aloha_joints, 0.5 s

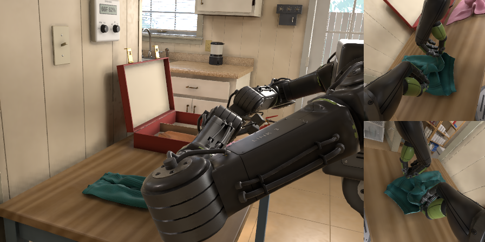R joints 57 45 -78 132 38 -71 50, 373 -63 71, 0 1 -100, 80 60 1, 0, tips 16 43 122, 22 56 125, 4 55 124, -12 52 121, -27 54 109. L joints 62 43 -83 132 38 -71 54, 368 52 70, -1 -1 -100, -80 60 0, 0, tips 14 -44 123, 21 -53 126, 4 -51 125, -12 -50 122, -27 -53 110. Torso joints 447. Base. Camera 126 784 461, 35 -90 -27, -93 -38 4
[1.078, 0.747, -1.440, 2.298, 0.665, -1.231, 0.936, 0.00, 0.014, -0.044, 0.123, 0.021, -0.053, 0.126, 0.004, -0.051, 0.125, -0.012, -0.050, 0.122, -0.027, -0.053, 0.110, 1.001, 0.777, -1.354, 2.302, 0.660, -1.237, 0.872, 0.00, 0.016, 0.043, 0.122, 0.022, 0.056, 0.125, 0.004, 0.055, 0.124, -0.012, 0.052, 0.121, -0.027, 0.054, 0.109, 0.447, 0.000, 0.000, 0.000]

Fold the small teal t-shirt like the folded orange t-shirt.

[1.059, 0.768, -1.446, 2.325, 0.624, -1.225, 0.947, 0.01, 0.015, -0.037, 0.124, 0.021, -0.058, 0.126, 0.004, -0.058, 0.125, -0.012, -0.058, 0.122, -0.027, -0.058, 0.110, 0.972, 0.784, -1.369, 2.311, 0.612, -1.229, 0.881, 0.00, 0.017, 0.054, 0.118, 0.021, 0.047, 0.121, 0.004, 0.052, 0.123, -0.012, 0.052, 0.121, -0.027, 0.054, 0.109, 0.447, 0.000, 0.000, 0.000]
